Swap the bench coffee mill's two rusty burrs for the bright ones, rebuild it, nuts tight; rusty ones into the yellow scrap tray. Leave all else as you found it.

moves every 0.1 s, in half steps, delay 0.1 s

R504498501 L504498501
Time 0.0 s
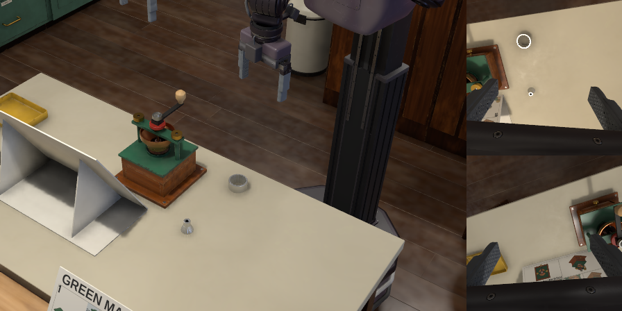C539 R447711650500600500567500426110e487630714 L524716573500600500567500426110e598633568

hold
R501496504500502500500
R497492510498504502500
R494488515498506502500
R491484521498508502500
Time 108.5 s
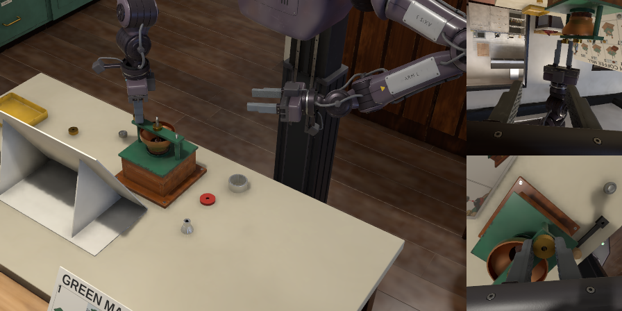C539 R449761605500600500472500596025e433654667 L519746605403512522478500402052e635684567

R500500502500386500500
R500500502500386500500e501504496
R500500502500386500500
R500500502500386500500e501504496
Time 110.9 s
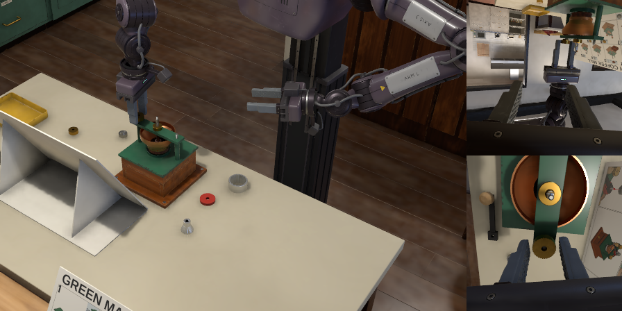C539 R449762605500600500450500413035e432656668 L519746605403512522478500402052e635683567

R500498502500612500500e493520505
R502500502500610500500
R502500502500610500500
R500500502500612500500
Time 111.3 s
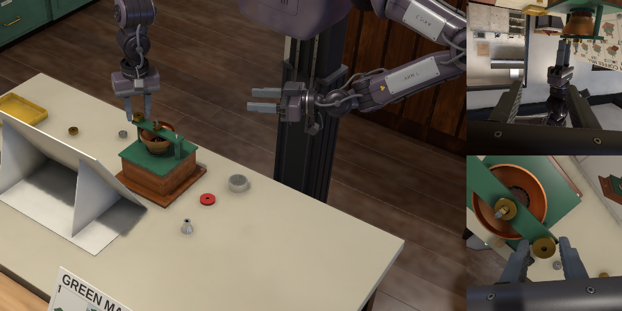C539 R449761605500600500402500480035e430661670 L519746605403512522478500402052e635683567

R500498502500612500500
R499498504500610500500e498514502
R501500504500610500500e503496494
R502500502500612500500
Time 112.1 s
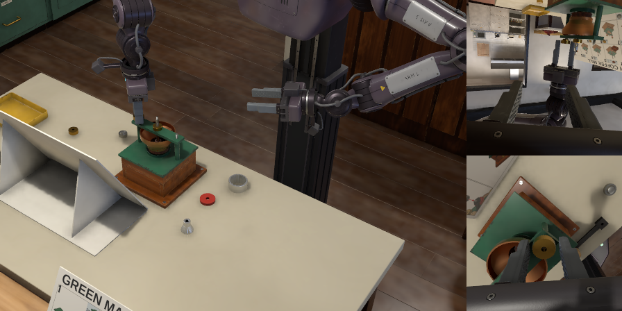C539 R449761605500600500492500600035e429665671 L519746605403512522478500402052e635684567

R502500502500610500500e500500498
R502498502500610500500e503496494
R499498504500612500500
R500498502500612500500e500498498
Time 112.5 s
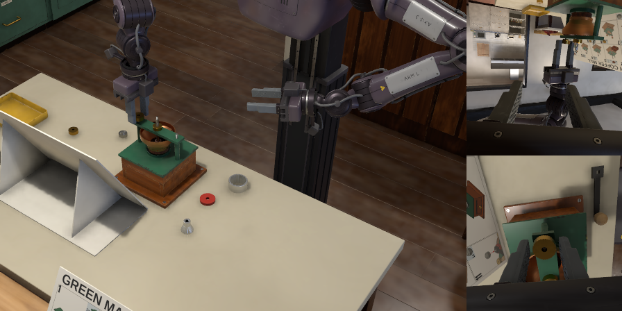C539 R449761605500600500569500572035e429665671 L519746605403512522478500402052e635684567

R501500504500612500500e500498498
R502498502500610500500e500500498
R500500502500610500500e500500498
R500498502500604500481
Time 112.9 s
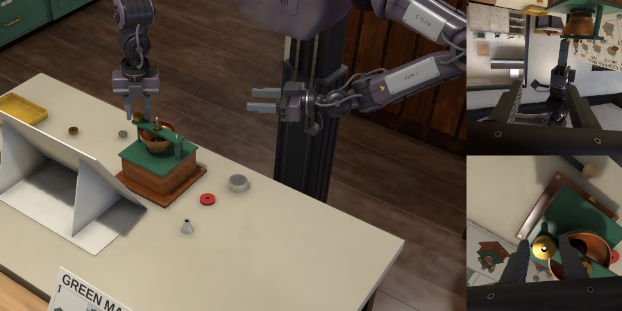C539 R449761605500600500600500496035e429665671 L519746605403512522478500402052e635684567

R502498502500564500500
R500500502500522500500
hold
hold
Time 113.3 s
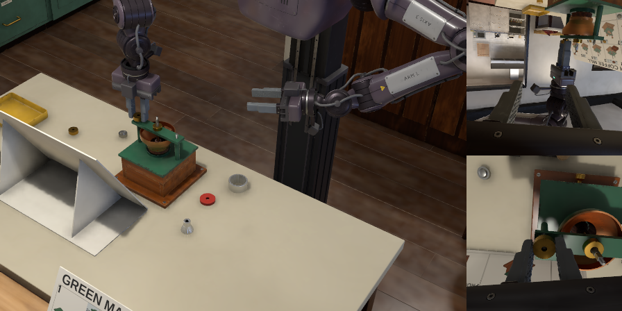C539 R449761605500600500591500458025e429666671 L519746605403512522478500402052e635683567

hold
R499498504500492500500
R499498504500454500500e503486496
R499498504500412500500
R500498502500392500500e505476495
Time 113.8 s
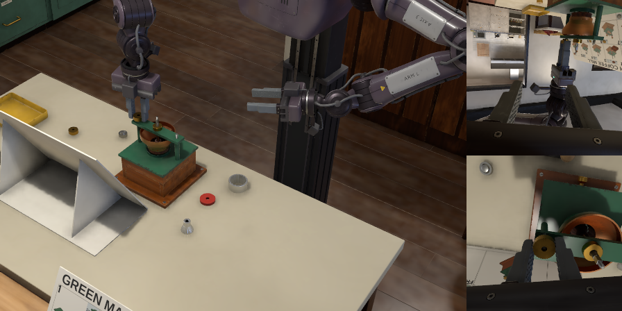C539 R449761605500600500596500472025e429665670 L519746605403512522478500402052e635683567

R500498502500388500500
R500498502500388500500e507476491
R499498504500390500500
R499498504500390500500e509474491
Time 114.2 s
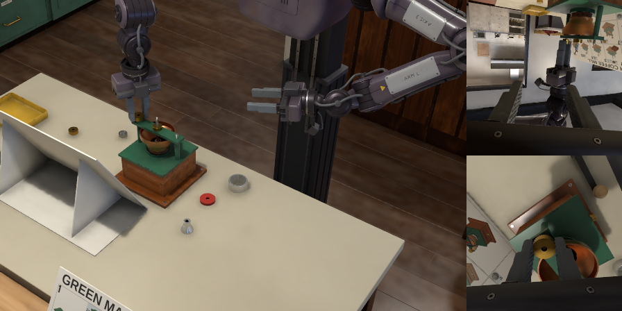C539 R449761605500600500586500552025e430660669 L519746605403512522478500402052e635683566

R499498504500388500500
R499498504500388500500
R499498504500388500500e505490495
R500498502500390500500
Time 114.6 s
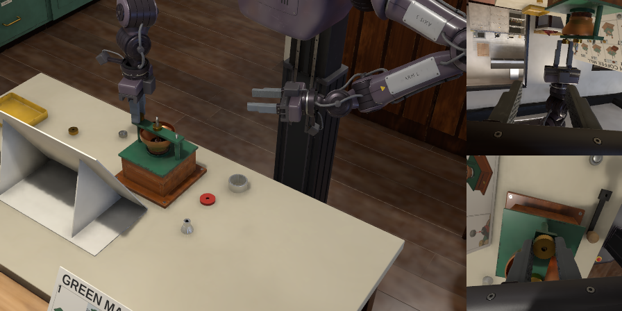C539 R449761605500600500518500598025e432655668 L519746605403512522478500402052e635683567

R500498502500390500500e500500498
R500498502500388500500
R499498504500388500500e500502498
R499498504500390500500
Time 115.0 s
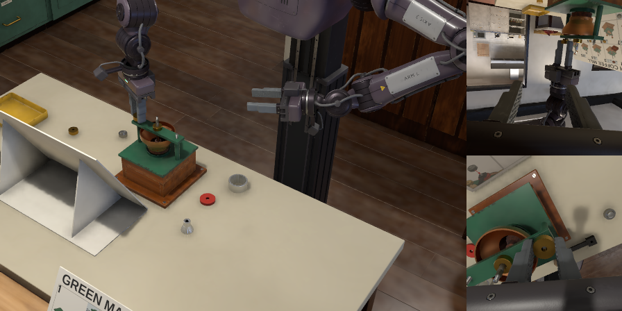C539 R449761605500600500438500579025e433654667 L519746605403512522478500402052e635683567

R499498504500390500500e500504498
R499498504500388500500
R500498502500388500500e501502496
R500498502500388500500
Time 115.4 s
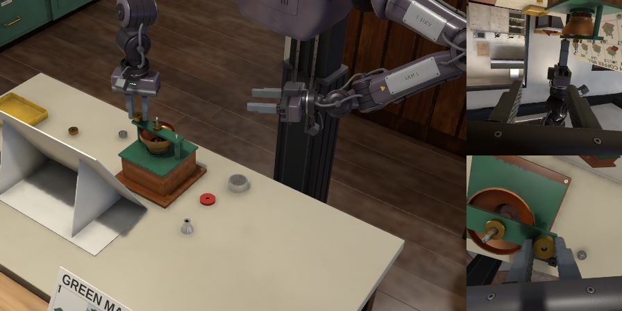C539 R449761605500600500400500507025e433653667 L519746605403512522478500402052e635684567

R500498502500390500500e498506500
R499498504500390500500
R499498504500388500500e498504502
R499498504500388500500
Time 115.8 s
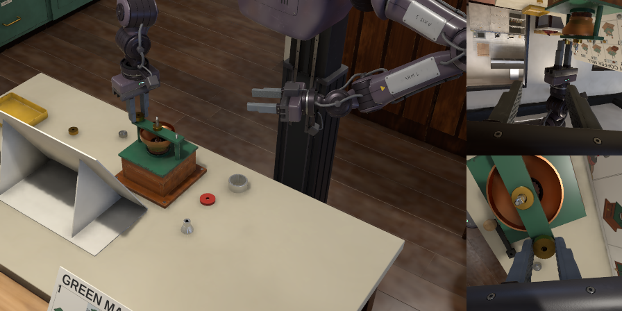C539 R449761605500600500429500430025e433654667 L519746605403512522478500402052e635684567

R499498504500388500500
R500498502500388500500
R500498502500396500510
R499498504500436500500
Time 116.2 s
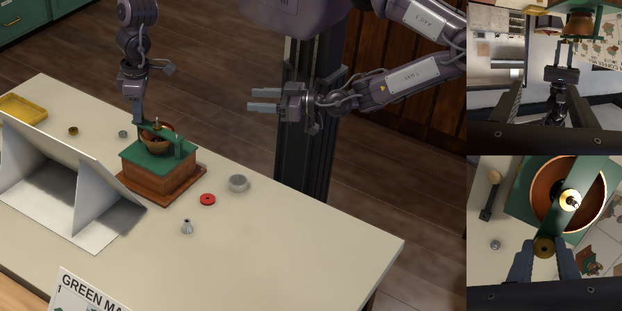C539 R449761605500600500506500400025e434651666 L519746605403512522478500402052e635683567

R499498504500478500500
hold
hold
hold
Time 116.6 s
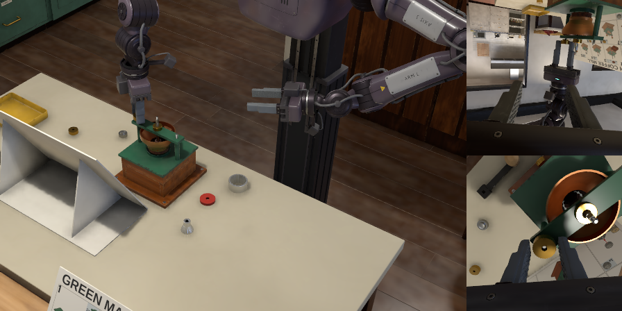C539 R449761605500600500534500406035e435649665 L519746605403512522478500402052e635683567

hold
hold
R500500502500546500500
R500500502500594500500
R500500502498610500500
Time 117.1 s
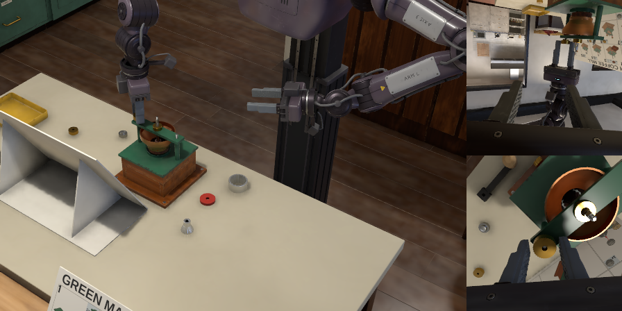C539 R449761605500600500520500402035e435650666 L519746605403512522478500402052e635683567

R500500502498610500500
R501500504500612500500e491522505
R499498504500612500500
R502498502500610500500
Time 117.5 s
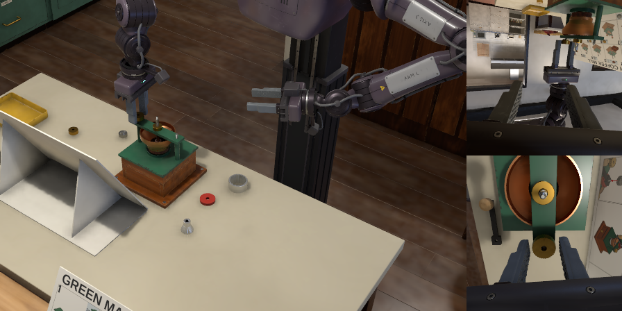C539 R449761605500600500440500420035e432656668 L519746605403512522478500402052e635683567

R500500502500610500500
R500500502500612500500
R500498502500612500500e495520503
R501498504500610500500
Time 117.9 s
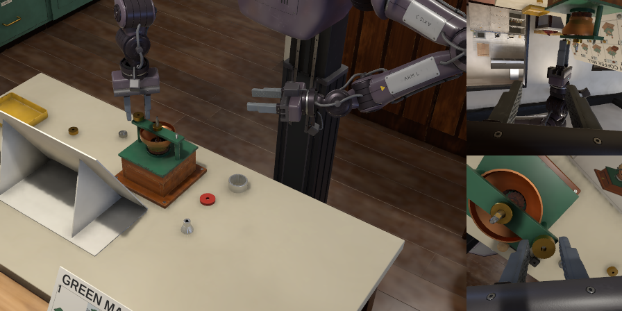C539 R449761605500600500400500491035e430662670 L519746605403512522478500402052e635683566

R502498502500610500500
R500500502500612500500e501506496
R500500502500612500500e503494494
R502498502500610500500
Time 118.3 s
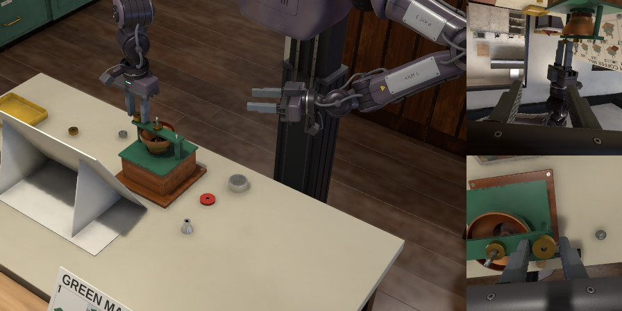C539 R449761605500600500428500569035e429665671 L519746605403512522478500402052e635683567

R501498504500610500500e500502498
R499500504500612500500
R500500502500612500500e503494494
R500500502500610500500
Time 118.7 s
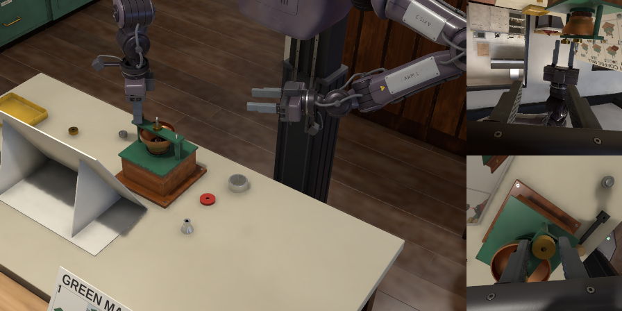C539 R449761605500600500503500600035e429665671 L519746605403512522478500402052e635683566

R502496502500610500500e500504498
R501498504500612500500e503496494
R500498502500612500500
R500498502500612500500e500498498
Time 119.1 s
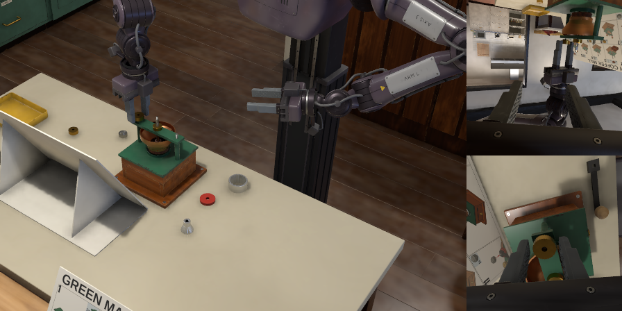C539 R449761605500600500577500564035e429665671 L519746605403512522478500402052e635683567

R499500504500612500500e500500498
R502500502500610500500e500498498
R502500502500602500481e500498498
R502498502500564500500
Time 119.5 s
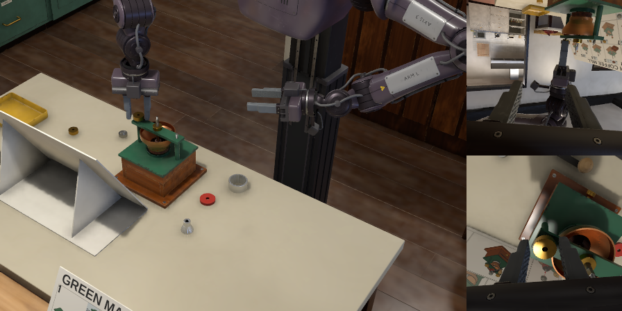C539 R449761605500600500599500484035e429665671 L519746605403512522478500402052e635683566

hold
hold
hold
hold
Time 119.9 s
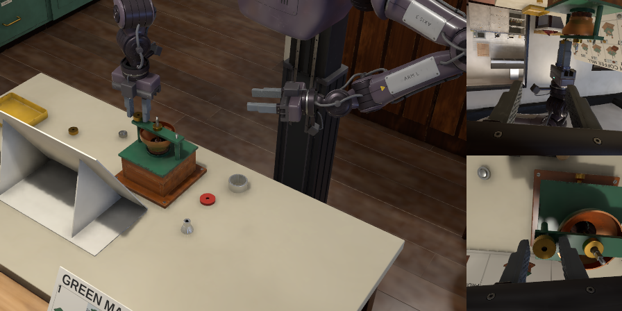C539 R449761605500600500591500458028e429665670 L519746605403512522478500402052e635683567

R499498504500494500500
R500498502500454500500e503488496
R500498502500410500500
R500498502500392500500e507474491
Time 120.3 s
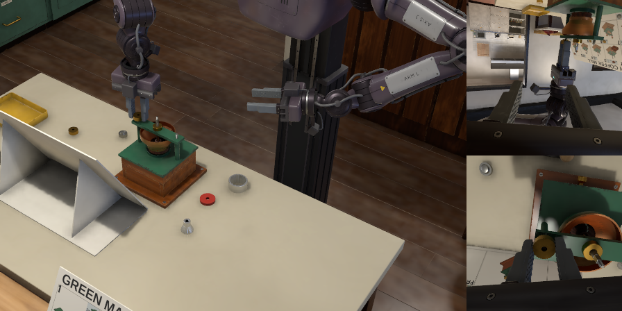C539 R449761605500600500596500471025e429664670 L519746605403512522478500402052e635683566

R500498502500390500500
R500498502500390500500
R499498504500388500500e509476491
R499498504500388500500
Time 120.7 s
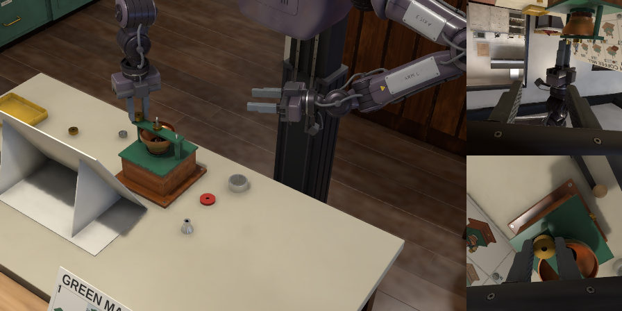C539 R449761605500600500586500551025e431659669 L519746605403512522478500402052e635683566

R499498504500388500500
R500498502500388500500
R500498502500388500500e505492493
R500498502500388500500e498504500
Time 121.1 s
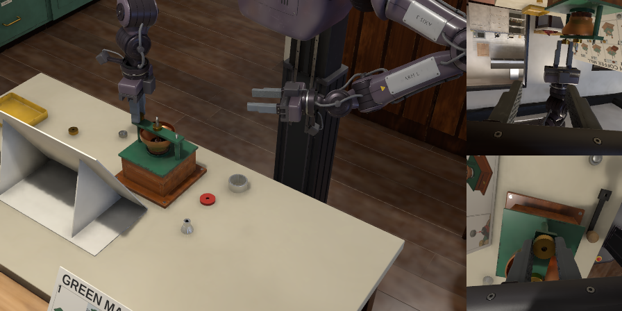C539 R449761605500600500518500598025e433654667 L519746605403512522478500402052e635684567

R499498504500388500500
R499498504500390500500e500500498
R499498504500390500500
R499498504500388500500e500504498
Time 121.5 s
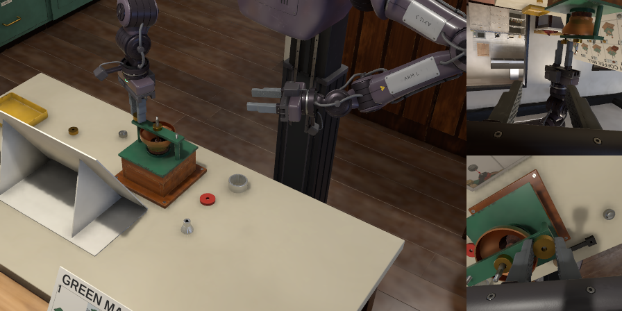C539 R449761605500600500438500579025e433654667 L519746605403512522478500402052e635683567

R499498504500388500500
R500498502500388500500e501504496
R500498502500388500500
R500498502500390500500e501502496
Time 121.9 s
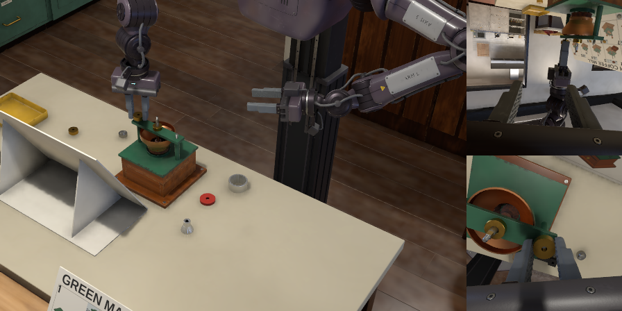C539 R449761605500600500400500506025e433654667 L519746605403512522478500402052e635683567

R499498504500388500500e500502498
R499498504500388500500e498506502
R499498504500388500500
R499498504500388500500e500500498
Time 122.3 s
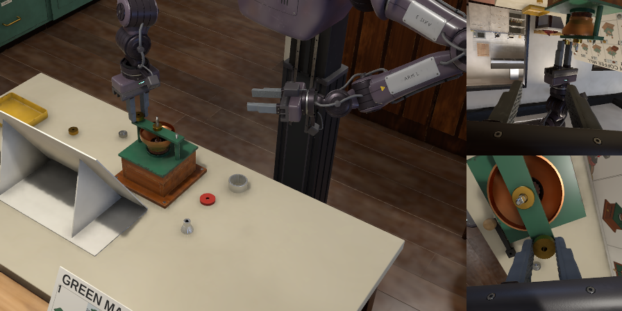C539 R449761605500600500430500429025e433654667 L519746605403512522478500402052e635684567

R499498504500390500500
R500498502500390500500
R500498502500396500510
R499498504500434500500
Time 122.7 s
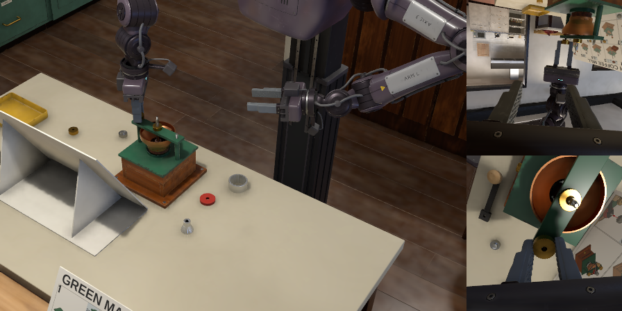C539 R449761605500600500506500400025e434652667 L519746605403512522478500402052e635683567

hold
hold
R500500502500500500500
hold
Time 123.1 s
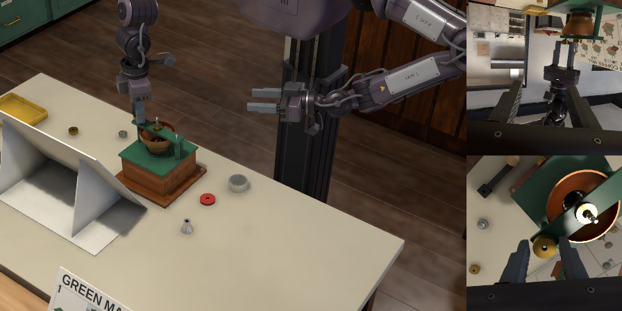C539 R449761605500600500535500406035e435650666 L519746605403512522478500402052e635683567

hold
hold
R501498504500548500500
R501498504500594500500
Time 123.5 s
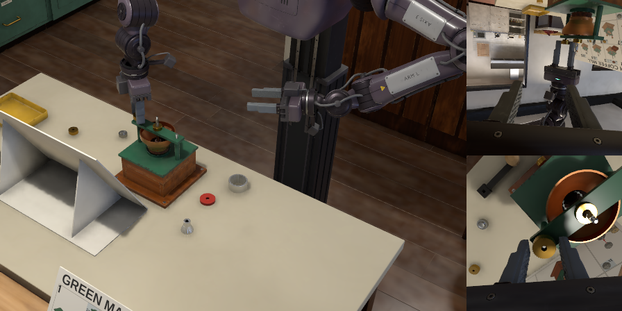C539 R449761605500600500530500405035e435650666 L519746605403512522478500402052e635683567

R499498504498610500500
R500500502498610500500
R500500502500612500500
R500498502500612500500
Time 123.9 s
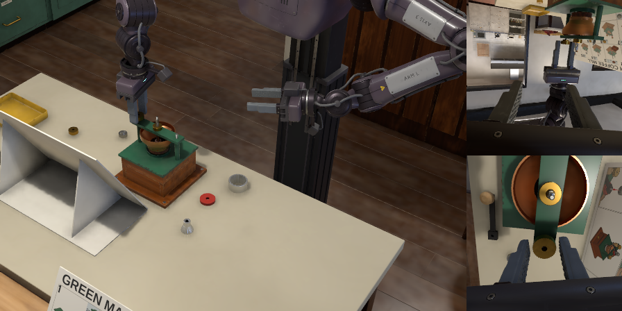C539 R449761605500600500450500413035e432656668 L519746605403512522478500402052e635683567

R500498502500610500500
R501500504500610500500e496520501
R501500504500612500500
R500498502500612500500
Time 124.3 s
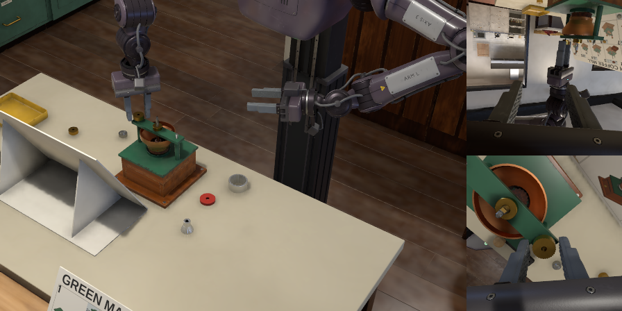C539 R449761605500600500402500480035e430661670 L519746605403512522478500402052e635683567

R500500502500612500500
R500500502500610500500e501508496
R502498502500610500500e503494494
R502498502500610500500
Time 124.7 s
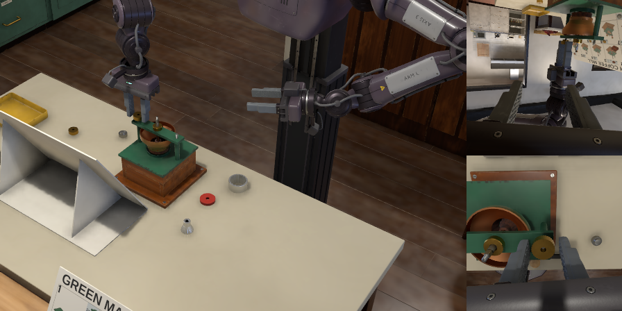C539 R449761605500600500420500560035e429665671 L519746605403512522478500402052e635684567

R502498502500612500500e500500498
R499500504500612500500
R499498504500610500500e503492496
R500500502500610500500
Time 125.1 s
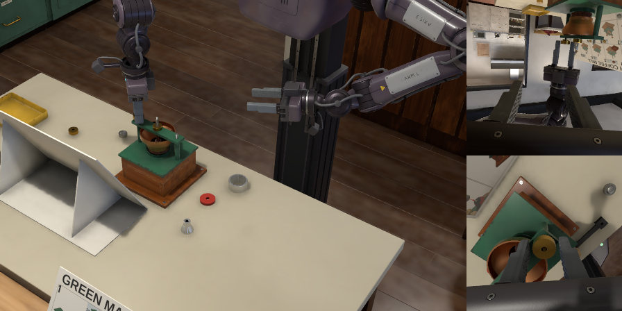C539 R449761605500600500492500600035e429665671 L519746605403512522478500402052e635683567

R502498502500612500500e500500498
R501500504500612500500e503496494
R500498502500610500500
R500498502500612500500e500500498
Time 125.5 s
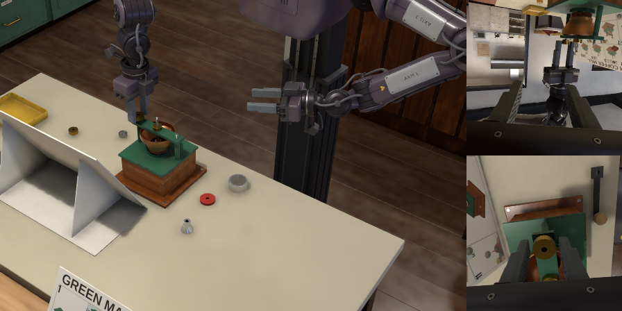C539 R449761605500600500569500573035e429664671 L519746605403512522478500402052e635683567

R499498504500612500500
R502498502500610500500e500498498
R502500502500612500500e503498492
R500500502500604500481
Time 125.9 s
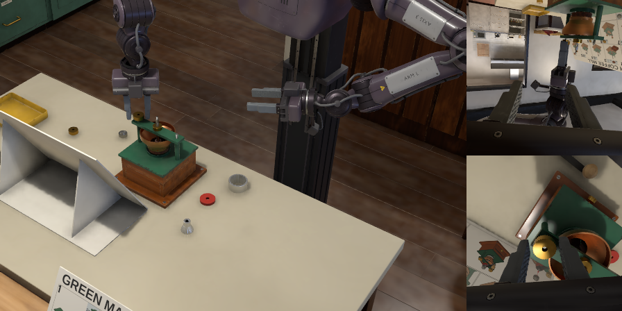C539 R449761605500600500600500496035e429665671 L519746605403512522478500402052e635683566

R500500502500564500500
R499498504500522500500
hold
hold
